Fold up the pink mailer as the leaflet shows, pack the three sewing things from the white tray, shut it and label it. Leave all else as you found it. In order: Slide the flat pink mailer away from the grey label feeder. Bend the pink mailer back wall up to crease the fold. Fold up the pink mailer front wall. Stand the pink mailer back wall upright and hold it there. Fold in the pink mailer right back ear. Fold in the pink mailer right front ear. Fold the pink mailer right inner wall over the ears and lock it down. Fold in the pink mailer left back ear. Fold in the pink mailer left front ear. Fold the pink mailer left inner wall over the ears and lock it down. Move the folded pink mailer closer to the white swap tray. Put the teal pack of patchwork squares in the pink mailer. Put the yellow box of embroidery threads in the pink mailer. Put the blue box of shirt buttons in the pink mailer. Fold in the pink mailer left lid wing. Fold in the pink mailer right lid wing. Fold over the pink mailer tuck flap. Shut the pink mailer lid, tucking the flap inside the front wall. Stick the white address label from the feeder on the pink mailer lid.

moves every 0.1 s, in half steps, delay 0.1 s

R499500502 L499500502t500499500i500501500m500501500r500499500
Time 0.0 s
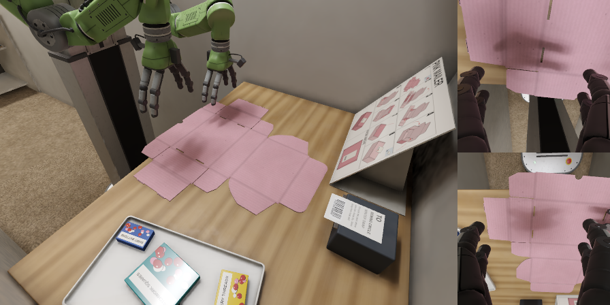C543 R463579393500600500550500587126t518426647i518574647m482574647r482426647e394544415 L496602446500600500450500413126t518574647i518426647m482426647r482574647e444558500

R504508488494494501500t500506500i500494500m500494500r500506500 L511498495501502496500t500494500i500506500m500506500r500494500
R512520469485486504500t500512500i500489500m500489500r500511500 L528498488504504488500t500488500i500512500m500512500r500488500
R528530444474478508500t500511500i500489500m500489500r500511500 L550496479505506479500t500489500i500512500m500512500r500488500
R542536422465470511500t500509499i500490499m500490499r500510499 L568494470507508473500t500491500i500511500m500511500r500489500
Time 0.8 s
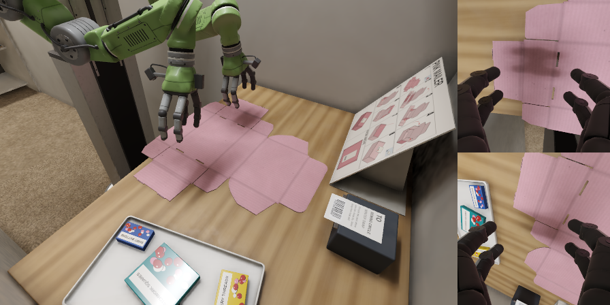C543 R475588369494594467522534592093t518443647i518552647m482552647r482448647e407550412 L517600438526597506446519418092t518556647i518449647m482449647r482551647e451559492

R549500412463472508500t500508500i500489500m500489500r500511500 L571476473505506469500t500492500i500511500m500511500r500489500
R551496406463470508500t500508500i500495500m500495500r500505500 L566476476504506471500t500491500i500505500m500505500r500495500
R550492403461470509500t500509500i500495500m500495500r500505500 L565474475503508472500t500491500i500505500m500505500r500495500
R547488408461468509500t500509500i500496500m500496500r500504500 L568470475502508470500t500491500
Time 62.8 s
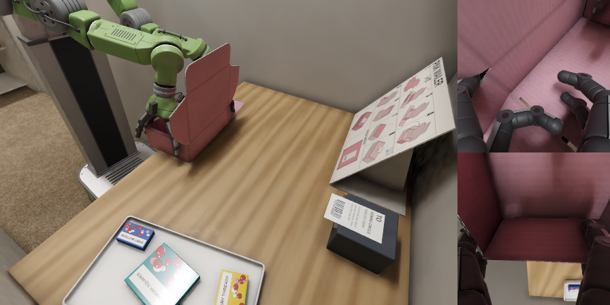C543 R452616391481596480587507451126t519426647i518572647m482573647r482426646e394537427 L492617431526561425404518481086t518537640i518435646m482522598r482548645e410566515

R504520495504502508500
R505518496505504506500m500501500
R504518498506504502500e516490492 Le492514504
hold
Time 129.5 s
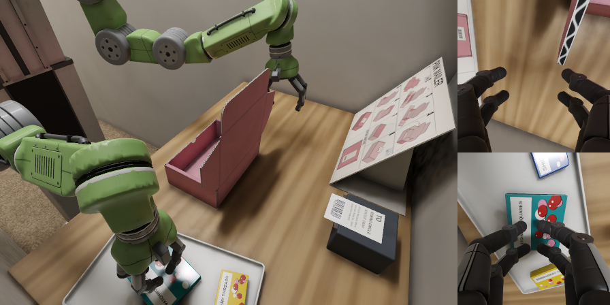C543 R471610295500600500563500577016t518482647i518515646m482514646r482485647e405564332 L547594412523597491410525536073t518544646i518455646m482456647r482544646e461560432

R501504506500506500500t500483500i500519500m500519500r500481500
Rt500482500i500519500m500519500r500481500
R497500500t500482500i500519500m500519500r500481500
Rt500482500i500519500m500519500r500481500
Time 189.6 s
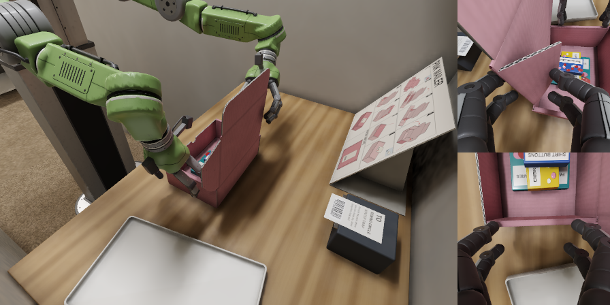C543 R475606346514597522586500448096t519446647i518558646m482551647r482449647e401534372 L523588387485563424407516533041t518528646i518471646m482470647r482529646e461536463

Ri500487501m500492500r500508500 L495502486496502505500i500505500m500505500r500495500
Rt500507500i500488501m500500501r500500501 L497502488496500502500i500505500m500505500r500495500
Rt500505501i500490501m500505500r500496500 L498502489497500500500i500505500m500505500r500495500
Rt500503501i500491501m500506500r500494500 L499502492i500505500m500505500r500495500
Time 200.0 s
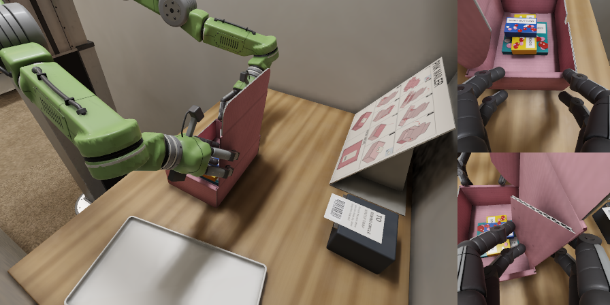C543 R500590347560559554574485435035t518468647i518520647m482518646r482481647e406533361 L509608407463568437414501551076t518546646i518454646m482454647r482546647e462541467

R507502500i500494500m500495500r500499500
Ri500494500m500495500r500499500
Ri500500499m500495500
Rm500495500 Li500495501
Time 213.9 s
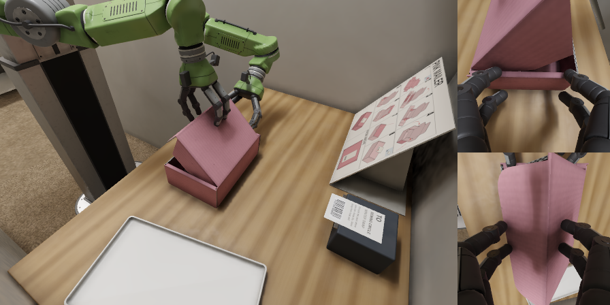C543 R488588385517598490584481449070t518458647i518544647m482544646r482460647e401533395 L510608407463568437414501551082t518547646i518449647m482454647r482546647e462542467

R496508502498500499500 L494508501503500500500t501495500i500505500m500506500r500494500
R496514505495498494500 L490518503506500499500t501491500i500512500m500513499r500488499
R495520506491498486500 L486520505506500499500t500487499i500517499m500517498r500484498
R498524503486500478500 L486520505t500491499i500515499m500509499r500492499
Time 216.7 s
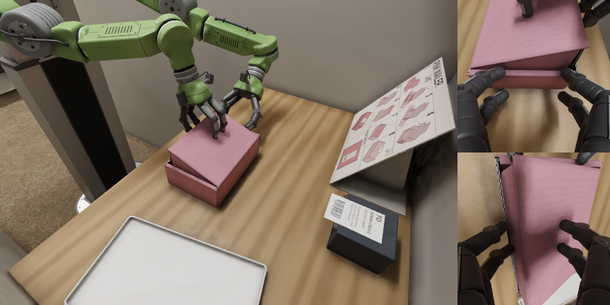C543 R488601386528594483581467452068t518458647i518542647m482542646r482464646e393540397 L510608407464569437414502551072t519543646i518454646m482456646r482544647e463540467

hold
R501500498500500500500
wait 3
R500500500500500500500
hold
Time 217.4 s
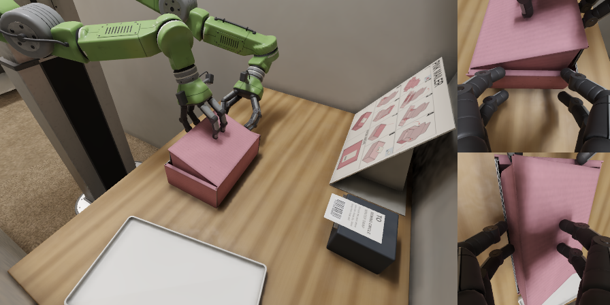C543 R488601386529594483581467451068t518458647i518542647m482542646r482464646e393540397 L510608407464569437414502551072t519543646i518454646m482455646r482544647e463540467

Rt500507499i500492499m500492500r500511499
hold
Rt500506499
Rt500499500i500498500m500497500r500497500 L489516502
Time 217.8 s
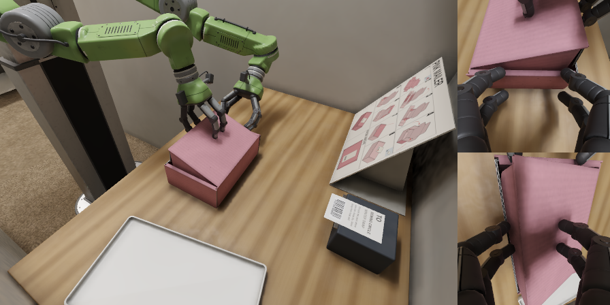C543 R488601386529594483581466451061t518463646i518540646m482540647r482465646e393540397 L510608407464569437414502551072t519543646i518454646m482455646r482544647e463540467

Ri500497500r500495500 L490506503
Rt500497501m500497500 L493500510
Rm500496500r500498500 L497496518
R494502501504500508500i500497500 L502488524
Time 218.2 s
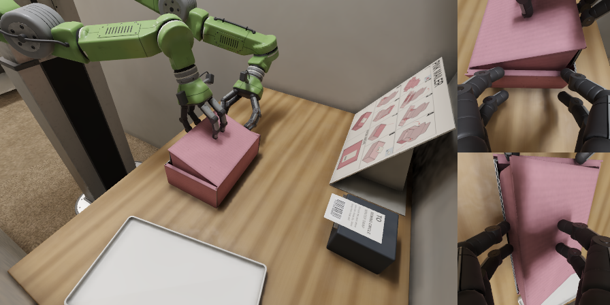C543 R488601386529594483581466451062t518461647i518539646m482539647r482461647e393541397 L509608409463569438414500551075t518544647i518453647m482455646r482544647e461540468

R489506505510498517500t500504500i500496500m500496500r500505500 L511476525t500502500i500500499m500499500r500502500
R485510507514498522500t500507499i500491499m500490499r500510499 L512472524507500497500i500499500
R484510508516500526500t500501500i500499500m500499500r500501500 L510474517515500493500t500501500i500499500
R483508507514500525500t500498500 L506478512518500488500m500499500
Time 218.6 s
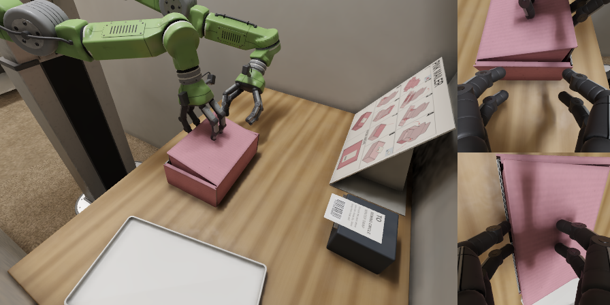C543 R487602387520597489584477451057t518464647i518537646m482537647r482464646e397538396 L511604413464571439414500551075t518546647i518454646m482455646r482546647e462539469

R483508507514500522500i500504500m500503500 L506478509519500487500
R483510507512500518500i500502500 L503480507517500490500
R486510505508500513500 L501484506513500492500
R492512501504500508500i500500501 L500492503508500496500
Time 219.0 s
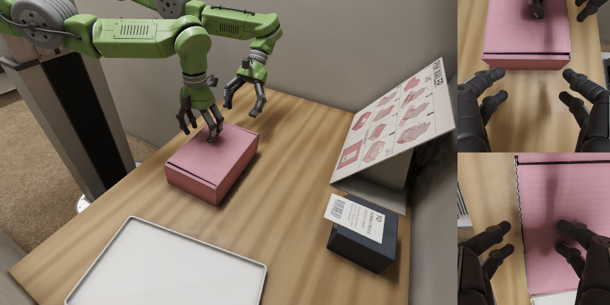C543 R483604389504600498586496449061t518462647i518539646m482540646r482462647e404534395 L513600416470581449414500551076t518546647i518454647m482454646r482546647e458537469

R497508500m500498500 L499496502
R497506500502500501500
hold
Ri500500501
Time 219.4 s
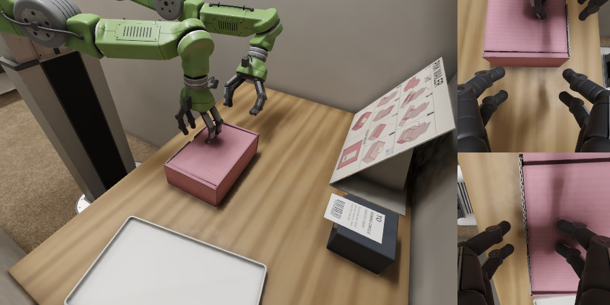C543 R483605390500600500586500449060t518462647i518538646m482539646r482462647e406534394 L514599416472583452414500551076t518546647i518454647m482454646r482546647e458537468

hold
hold
R496494499496500495500t500506500i500494500m500494500r500505500 L506464482495492489500t500494500i500506500m500506500r500495500
R498482496491500486500t500510500i500490500m500489500 L516430460490484480500t500489500i500511500m500511500r500489500
R502468487485500477500t500505500i500495500m500495500r500505500 L526424440486480475500t500488500i500512500m500512500r500488500
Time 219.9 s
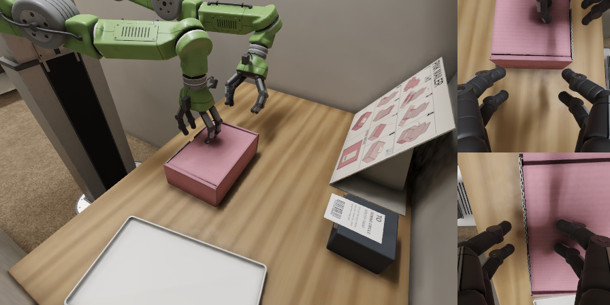C543 R483605389503600498586496449055t518465647i518536647m482536646r482464647e404534395 L516595414478583449412506547070t518543647i518456647m482457647r482544647e456537469

R506462477482502470500t500505500i500495500m500495500r500505500 L529444432486482478500t500488500i500512500m500512500r500488500
R512466469482502467500i500497500m500497500r500505500 L519470452491490486500t500488500i500512500m500512500r500488500
R518476461481500469500m500498500r500502500 L507490480496496495500t500488500i500512500m500512500r500488500
R520484458479500468500t500507498i500490498m500490498r500509498 Lt500488500i500512500m500512500r500487500
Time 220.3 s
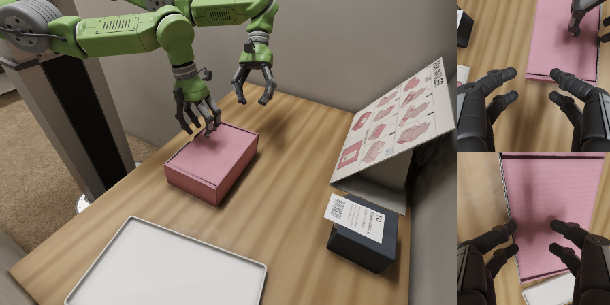C543 R485597384524596486582472450042t518471647i518529647m482529646r482470647e394537396 L521585403494581442410520538040t518527647i518471647m482472647r482529647e453537467

R520486458479500468500t500502500i500498500m500498500r500502500 Lt500493500i500512500m500512500r500488500
R518488458479500468500t500499500i500501500m500501500 Lt500495500i500505500m500505500r500494500
R518490458480500466500 Lt500497500i500505500m500505500r500495500
R518490458480500466500 Lt500495499i500506498m500506498r500493498
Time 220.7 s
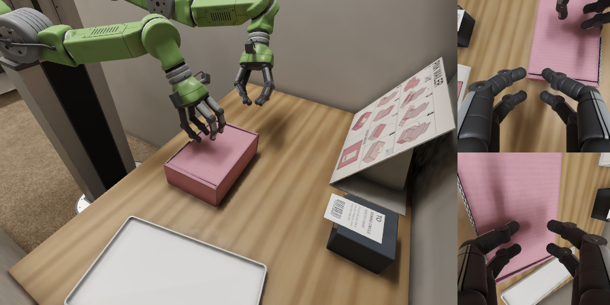C543 R491594373548583471571444457038t518473646i518527646m482527646r482473647e384544396 L521585403494581441409520537018t518517647i518482647m482483647r482517647e452537467

R519490457480502466500 Lt500498500i500502500m500502500r500498500
R520490455480502466500 Li500501500
R522492456480500466500
R522492456480500466500 Lr500501500
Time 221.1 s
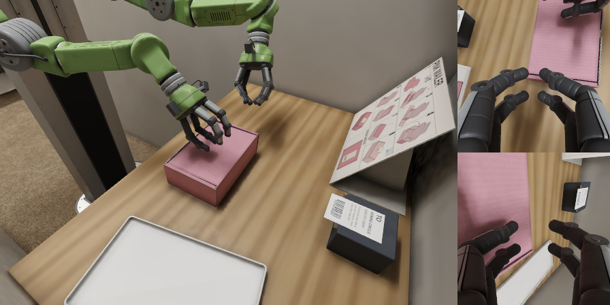C543 R496592365563567461557425465039t518472646i518528646m482528646r482472647e380548396 L521585403494581441409520537013t518515647i518485646m482485646r482514647e452537467

R519492457479500468500
R518490461481500469500
R516492464484500471500
R513494472488502476500
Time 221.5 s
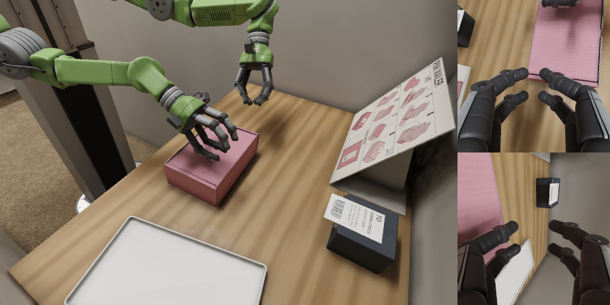C543 R501589355577542453536409478040t518472646i518528646m482528646r482472647e377554395 L521585403494581441409520537013t518515647i518485646m482485647r482515647e452537467

R508498481492500484500
R504498491494500491500
R498498496
hold
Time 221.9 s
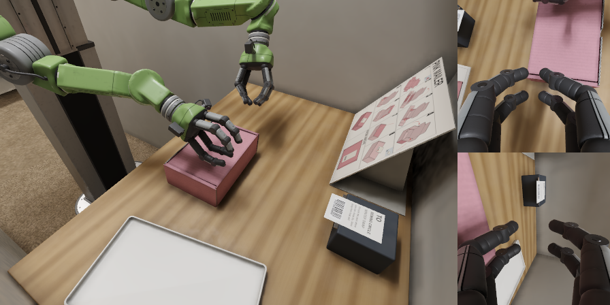C543 R503589352580534451529406482040t518472646i518528646m482528646r482472647e377556395 L521585403494581442409520537013t518515647i518485646m482485647r482515647e452537467

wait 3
R497498500
hold
hold
R497498500
hold
R497498500
B502500500
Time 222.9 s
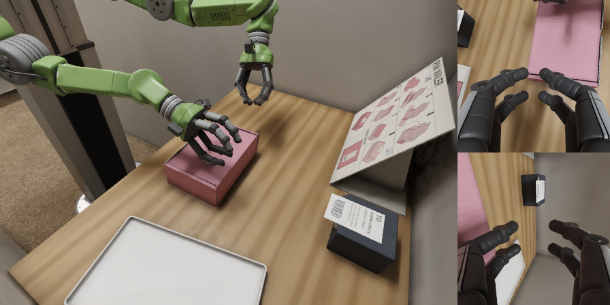C543 R503589352580534451529406482040t518472646i518528646m482528646r482472647e377556395 L521585403494581441409520537013t518515647i518485646m482485647r482515647e452537467

B510502500
B520504500
B531506500
B539507501
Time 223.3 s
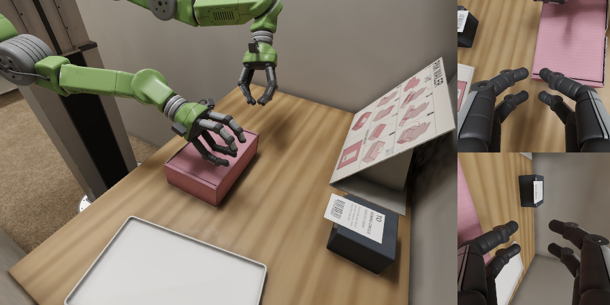C543 R507588351580534451528406482040t518472646i518528646m482528646r482472647e381556394 L525584401494581441409521537013t518515647i518485646m482485647r482515647e456537465

B546509501
B550510501
B553510500
B552509500
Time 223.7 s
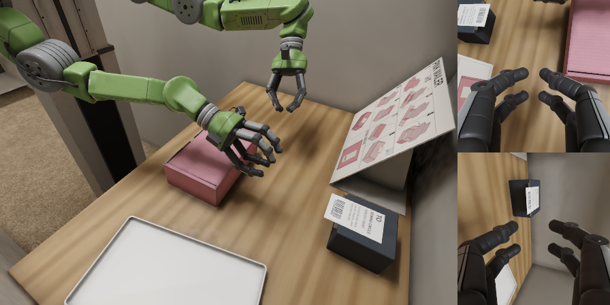C543 R527589344580534451529406482040t518472646i518528646m482528646r482472647e399556387 L546585394494581442409520537013t518515647i518485646m482485647r482515647e474537459

R494496501500500500500 B549509501
L494496501 B543508501
R494496501 B536507500
B528505500
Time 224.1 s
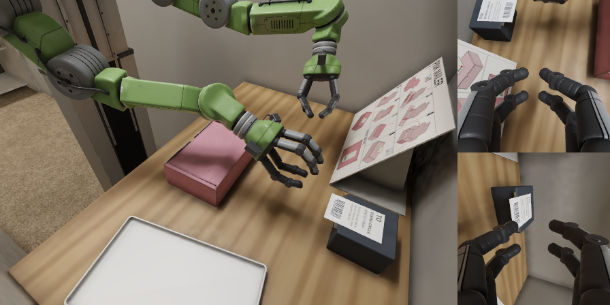C543 R547589336580535451530406482040t518472646i518528646m482528646r482472647e418556380 L565585387494581442409520537013t518515647i518485646m482485647r482515647e494537452

B518504500
hold
hold
hold
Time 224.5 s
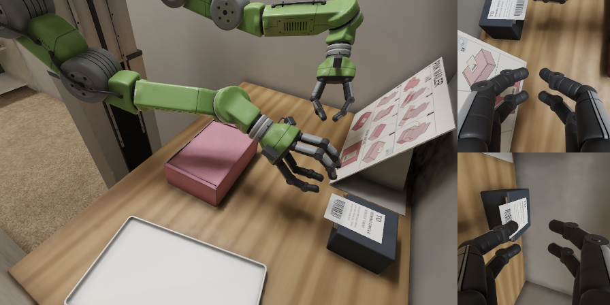C543 R553589335580534451529406482040t518472646i518528646m482528646r482472647e426556377 L571585385494581441409520537013t518515647i518485646m482485647r482515647e501537449

R492520501 B501500500
R496548499
R497560498
R496554499
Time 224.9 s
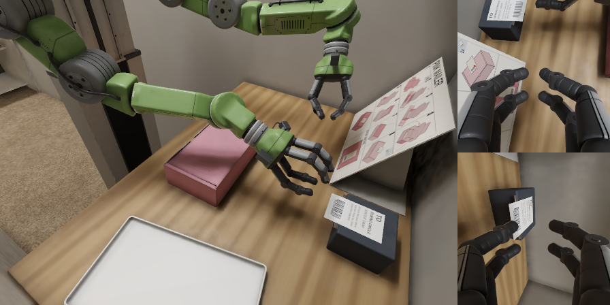C543 R551594335580534451529406482040t518472646i518528646m482528646r482472647e426558377 L570585385494581441409520537013t518515647i518485646m482485647r482515647e502537449

R492530504
R492506504
hold
hold
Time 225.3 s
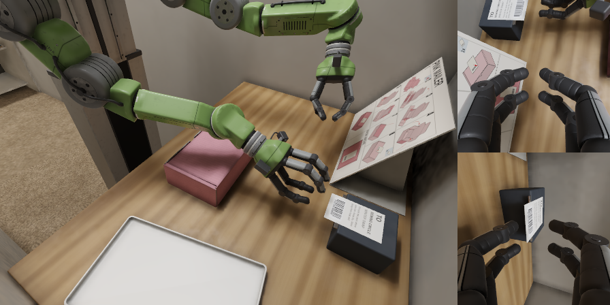C543 R551600335580534451529406482040t518472646i518528646m482528646r482472647e426560377 L571585385494581441409520537013t518515647i518485646m482485647r482515647e502537449

R509512494t500502500i500498500m500498500r500503500
R518524488t500505500i500495500m500496500r500505500
R522528486r500505500
R522522486t500505500i500495500m500496500r500505500
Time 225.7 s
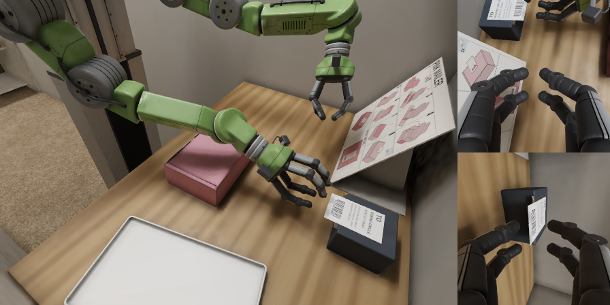C543 R553603333580534451529406482034t518476646i518525646m482526646r482475647e429560376 L571585385494581441409520537013t518515647i518485646m482485647r482515647e502537449

R523514485t500505500i500495500m500496500r500505500
R523506485t500505500i500495500m500496500r500505500
R519502487t500505500i500495500m500496500r500505500
R514502491t500505500i500495500m500496500r500505500
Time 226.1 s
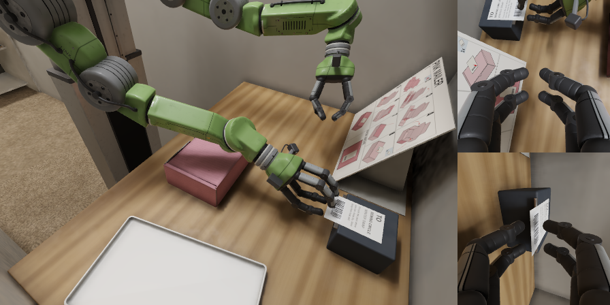C543 R559607330580534451529406482022t518482646i518520646m482521646r482481647e436560375 L571585385494581441409520537013t518515647i518485646m482485647r482515647e502537449

Rt500505500i500495500m500496500r500505500
Rt500505500i500495500m500496500r500505500
Rt500505500i500495500m500496500r500505500
Rt500505500i500495500m500496500r500505500
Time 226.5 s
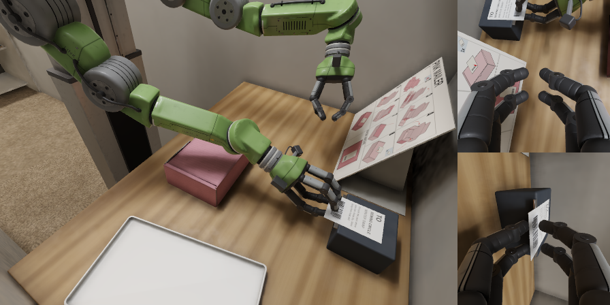C543 R560607329580534451529406482010t518488646i518514646m482517646r482487647e438560374 L571585385494581441409520537013t518515647i518485646m482485647r482515647e502537449

Rt500505500i500495500m500496500r500505500
Rt500505500i500495500m500496500r500505500
Rt500504500i500495500m500496500r500505500
Ri500498500m500496501r500504500
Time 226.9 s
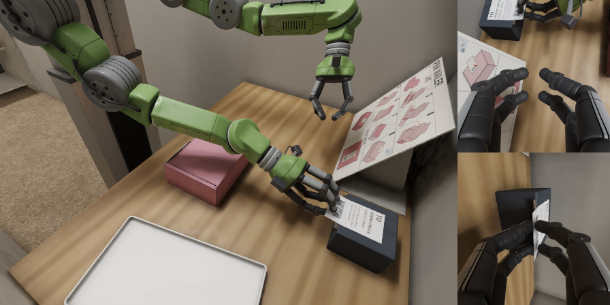C543 R560607329580534451529406482000t518494647i518509647m482512646r482493647e438560374 L571585385494581441409520537013t518515647i518485646m482485647r482515647e502537449

Ri500500499m500496501
R498496499t500501499i500500499m500495500
R493490503t500503499i500495498m500497498r500504498
R485480507t500507497i500488496m500492496r500511495
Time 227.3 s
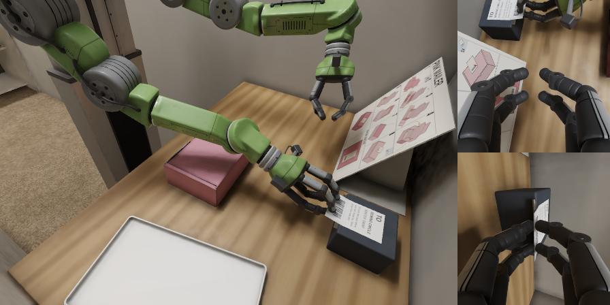C543 R560606329580534451529406482000t518494647i518510647m482509647r482494647e438560374 L571585385494581441409520537013t518515647i518485646m482485647r482515647e502537449

R475470514t500512495i500483493m500486493r500517492
R470460518t500512494i500482492m500484493r500517492
R470458518m500484492r500515492
R471458516
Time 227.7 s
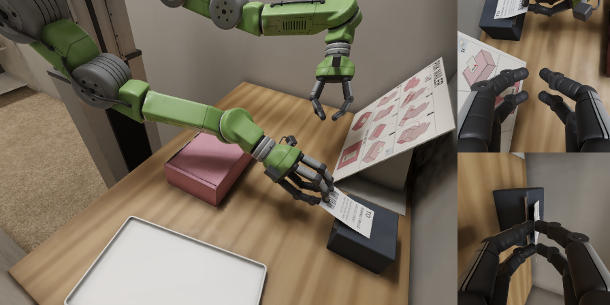C543 R555599333580535451529406482000t518496647i518507646m482508646r482497646e430559376 L571585385494581441409520537013t518515647i518485646m482485647r482515647e502537449

R471460516
R474462516
R483476510
R492490504
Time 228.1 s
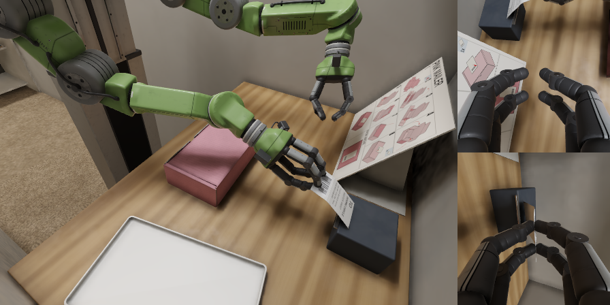C543 R550592336580535451529406482000t518496646i518507646m482508646r482497646e425558377 L571585385494581441409520537013t518515647i518485646m482485647r482515647e502537449

hold
hold
R493486520502500504500 L471526482
R486472544504498508500 L447550467498498499500
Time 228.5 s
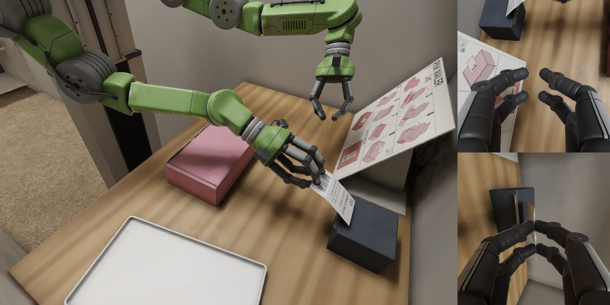C543 R549592336580535451530406482000t518496646i518507646m482508646r482497646e424558377 L571585384494581441409520537013t518515647i518485646m482485647r482515647e502537449

R478456568508498513500 L454540474
R473446582510498517500
R473442589512498518500
R476444588513498519500
